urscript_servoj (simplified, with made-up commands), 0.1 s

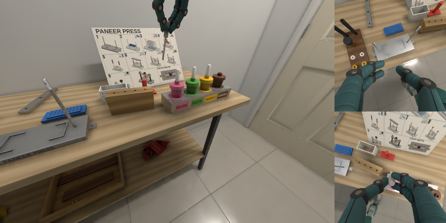R joints 79 64 -48 99 79 -89 125, 549 -227 267, 36 9 -93, 26 -96 1, 3, tips 0 -11 145, 12 10 146, -12 8 145. L joints 65 83 -44 126 -96 77 -54, 437 250 233, 37 -16 -91, -40 -92 -1, 24, tips 0 21 145, 12 -20 147, -12 -20 146. Torso joints 484. Base. Head -27 36. Camera 186 -40 255, 72 -37 -59, -46 -89 0
right: servoj([1.3780, 1.1134, -0.8358, 1.7253, 1.3874, -1.5557, 2.1793])
right: rq_move(249)
right: set_thumb([0.000, -0.011, 0.145])
right: set_index([0.012, 0.010, 0.146])
right: set_middle([-0.012, 0.008, 0.145])
left: servoj([1.1407, 1.4559, -0.7614, 2.2016, -1.6674, 1.3397, -0.9373])
left: rq_move(207)
left: set_thumb([0.000, 0.021, 0.145])
left: set_index([0.012, -0.020, 0.147])
left: set_middle([-0.012, -0.020, 0.146])
set_torso([0.484])
set_base([0.000, 0.000, 0.0000])
set_head([-0.4785, 0.6287])

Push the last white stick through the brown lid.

right: servoj([1.3387, 1.2153, -0.7956, 1.7295, 1.4265, -1.5766, 2.1839])
right: rq_move(255)
right: set_thumb([0.000, -0.005, 0.143])
right: set_index([0.012, 0.004, 0.144])
right: set_middle([-0.012, 0.006, 0.145])
left: servoj([1.1418, 1.4554, -0.7615, 2.2016, -1.6679, 1.3412, -0.9366])
left: set_thumb([0.000, 0.020, 0.145])
set_base([0.000, 0.000, -0.0001])
